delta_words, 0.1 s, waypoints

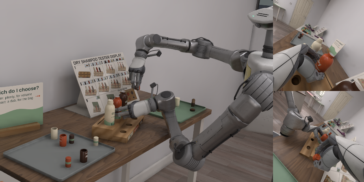R 41 498 1775, 1 100 0, -36 0 -93, 19, tips 16 33 134, 26 69 135, 6 67 135, -11 46 60. L -45 570 1590, -83 38 40, 44 0 90, 38, tips 14 -23 134, 25 -76 135, 7 -77 135, -11 -46 60. Base. Camera 1497, 2 28 96, 100 -7 0

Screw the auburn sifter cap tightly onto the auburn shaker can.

R left 58 up 34 near 110 ccw 25 close 15t499516496i499492498m500493497r500499501 L right 1 tipaway 0 close 15t501482496i499507498m500510497r500501500 B500500500
